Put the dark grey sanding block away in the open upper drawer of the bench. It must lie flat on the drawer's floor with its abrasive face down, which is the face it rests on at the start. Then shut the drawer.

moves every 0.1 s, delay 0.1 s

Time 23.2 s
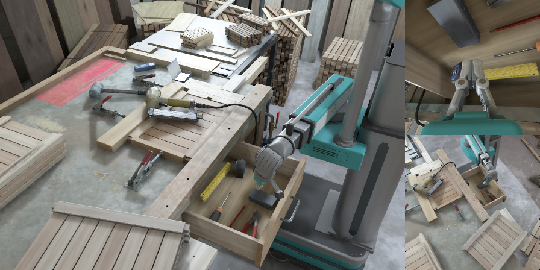C537 R551749500489591539413510452000e572705497

R498489451503511524500
R503491447499511520500
R508495445496511515500
R512498446494510511500
R515499446493510510500
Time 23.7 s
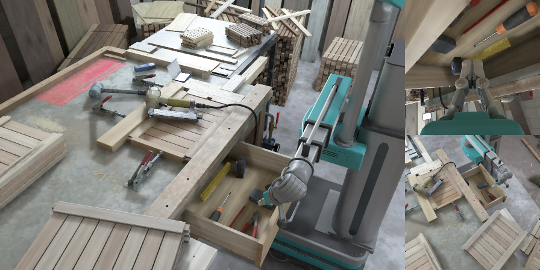C537 R552745469465582546407475474000e580705469

R515500448492510509500
R513500454493509507500
R511500462494508506500
R508500473495506504500
R505500483497504503500
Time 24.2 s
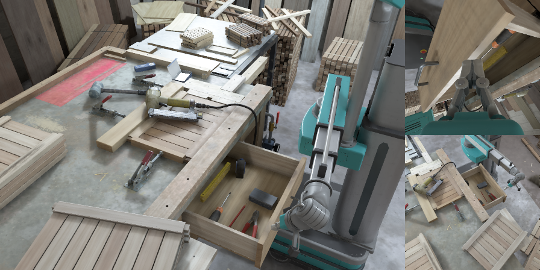C537 R559745447461582542408461491000e587705449

R503500492
R501500497
hold
hold
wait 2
R500502501
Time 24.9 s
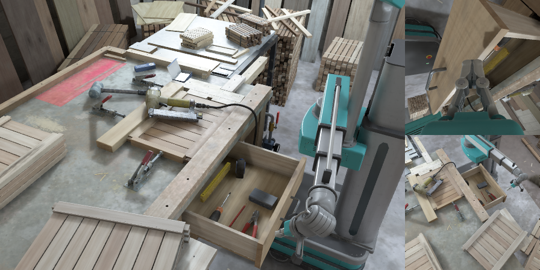C537 R560745444461582542409460494000e587705447

R500507501e500507501
R500514500e500514500
R500521500e499519500
R500526500e499522501
R500529500e498522502
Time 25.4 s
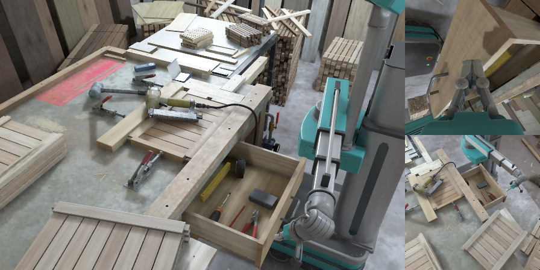C537 R560753444461582541408460494000e587713447

R500528500e498522502
R500527500e499522501
R500526500e500522500
R500527500e500522500
R500526500e500522500
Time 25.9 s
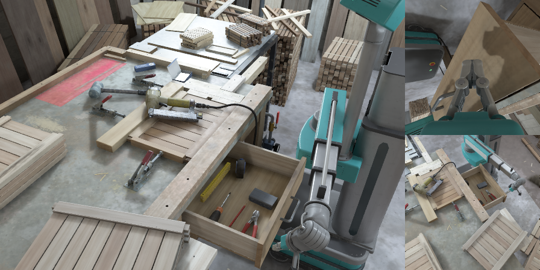C537 R560764444462583541408461494000e587725447

R500526500e500522500
R500523500e501522499
R500517500e501519498
hold
R500501500
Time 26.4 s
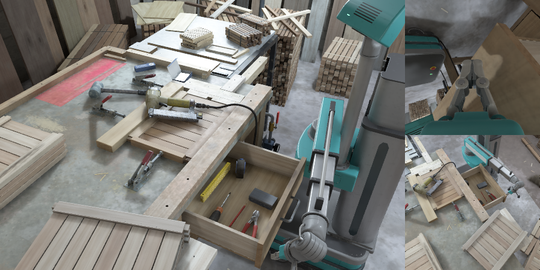C537 R560775444461582542409460494000e587735447

hold
hold
hold
R496500502
R492500504
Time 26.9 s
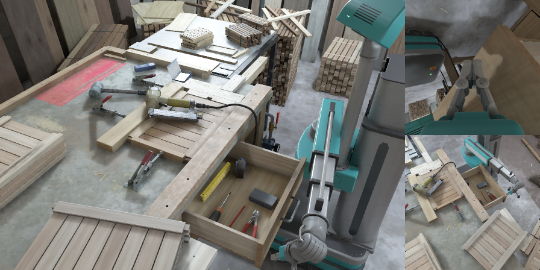C537 R558775444461582542409460494000e587735447

R488500506
R487500507499500500500
R484500509499501501500
R481500511498502502500
R473500515498503503500
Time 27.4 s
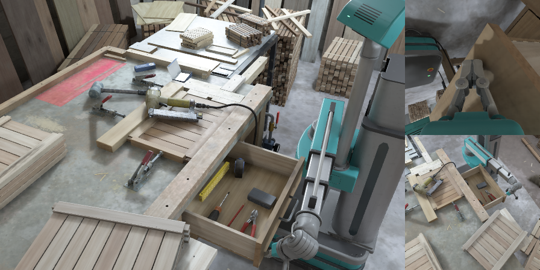C537 R552775448461582541409459496000e581735451

R469500517497503503500
R462499522496504504500
R457499525496504505500
R454499526496505505500
R454499526496505505500
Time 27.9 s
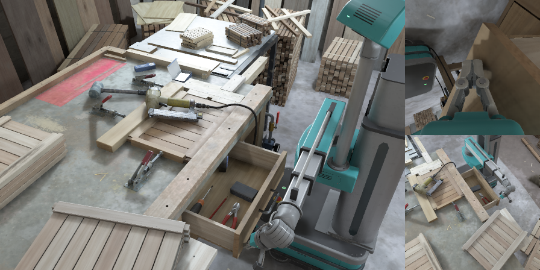C537 R533775458458582538412452505000e566735461

R454499527495505504500
R453499527495505504500
R454499527495505505500
R454499526495505505500
R456499525496505504500
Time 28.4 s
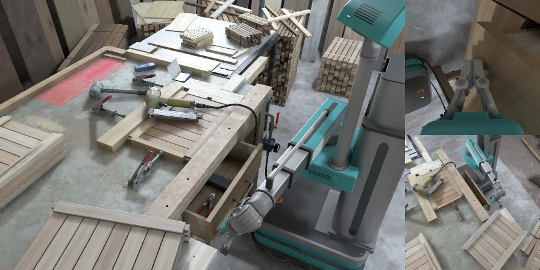C537 R509775471455583534417447518000e547735474

R459499524496504504500
R465500521497503503500
R471500517499502502500
R477499513
R483499509
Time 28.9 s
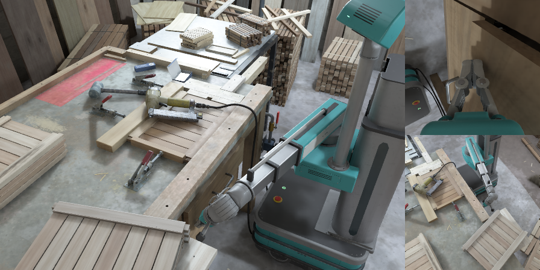C537 R492775481454582533420445524000e533735482

R488499507
R492499505
R495499503
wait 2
R496499502
R495499503
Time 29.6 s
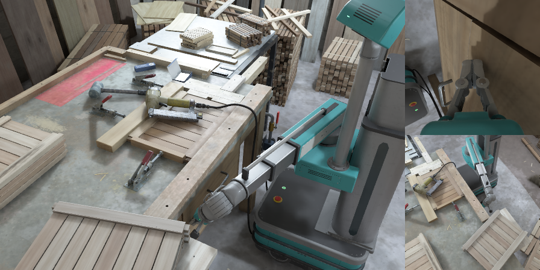C537 R490775482454582533420445524000e530735484

R494499504
R494499504
R493499504
R492499505
R500500501500500500500
hold
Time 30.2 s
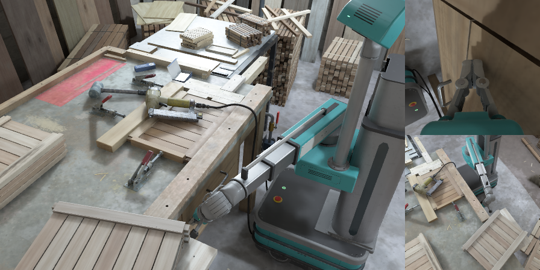C537 R490775482454583532420446525000e530735484

hold
R499499500
hold
hold
R507499495500500501540
R517499490500500501540
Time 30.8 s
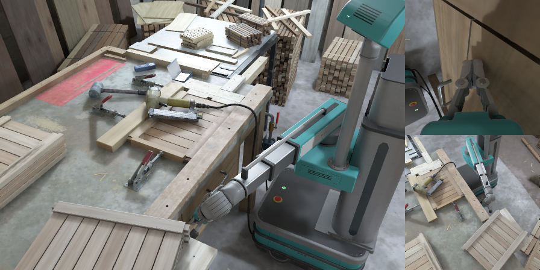C537 R491775482454582532420445525000e531735484

R527499485500500501540
R532500483500500500540
R533500483500500500540
R530500484500500500540
R524500486500500500540
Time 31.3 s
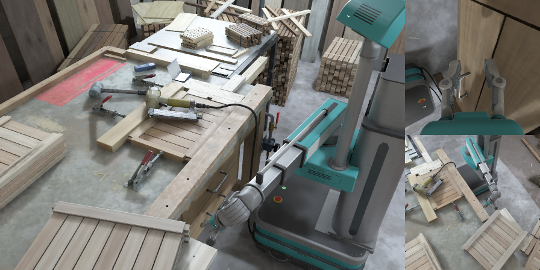C537 R508775473453582533420445525042e546735477

R517500490500500500532
R509500495
R503500499
hold
hold
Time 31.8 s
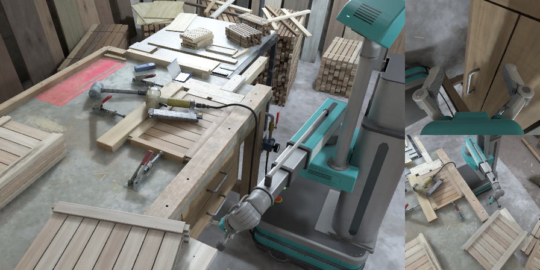C537 R511775471453582532420445525070e550735474

hold
hold
hold
hold
hold
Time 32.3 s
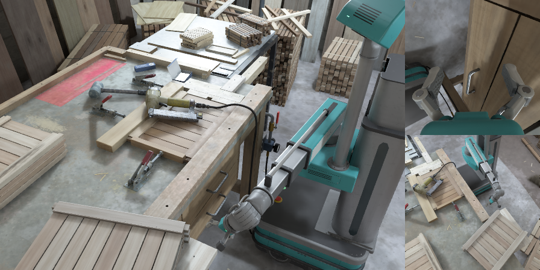C537 R511775471453582532420445525070e550735474

hold
hold
hold
hold
hold
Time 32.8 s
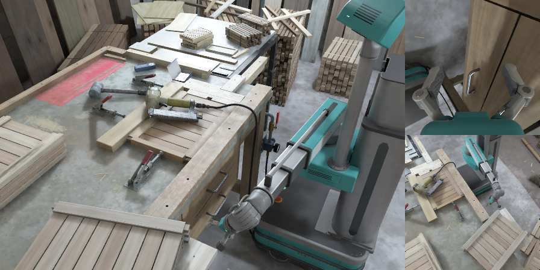C537 R511775471453582532420445525070e550735474

done
